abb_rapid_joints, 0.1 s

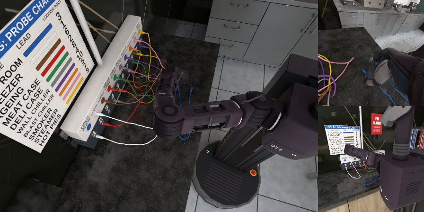R joints 106 43 95 121 -114 -36 81, -76 -513 118, -19 -41 -89, -76 64 -13, 13, tips 14 22 90, 14 57 92, 6 37 62, -8 34 55, -18 32 50. Torso joints 737. Base. Camera 498 -293 903, -43 -25 -87, -45 89 -3
MoveAbsJ [106.3,43.4,95.1,121.1,-114.1,-36.0,80.7], vmax, fine, tool0;
g_MoveTo 12.7;
Set_thumb [14.2,21.6,90.3];
Set_index [14.2,57.3,91.8];
Set_middle [5.5,36.6,62.3];
Set_ring [-8.3,34.0,55.2];
Set_little [-18.3,32.4,49.7];
Set_torso [736.8];
Set_base [0.0,0.0,0.0];

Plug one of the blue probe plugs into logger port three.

MoveAbsJ [98.2,42.7,101.0,120.8,-119.5,-41.7,93.3], vmax, fine, tool0;
g_MoveTo 12.9;
Set_thumb [14.2,21.5,90.2];
Set_index [13.8,57.8,91.4];
Set_middle [5.5,36.6,61.6];
Set_ring [-8.3,34.3,54.7];
Set_little [-18.1,32.4,49.8];
